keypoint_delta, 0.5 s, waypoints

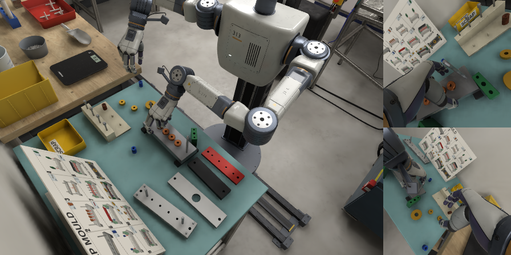R -185 646 791, -1 100 0, -38 0 -92, 40, tips 15 19 124, 24 74 126, 6 75 125, -10 40 66, -21 39 59. L -90 798 627, 1 100 -2, 73 1 68, 80, tips 15 2 124, 23 -94 125, 6 -93 125, -10 -40 66, -21 -39 59. Base. Camera 1709, 4 79 61, 100 -5 0

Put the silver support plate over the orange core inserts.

R500500500498500496502500504t500500500m500501500r500500500l501500500 L511468424492501501503500501t500499500i500501500m500500500r500500500l500500500 B500500500
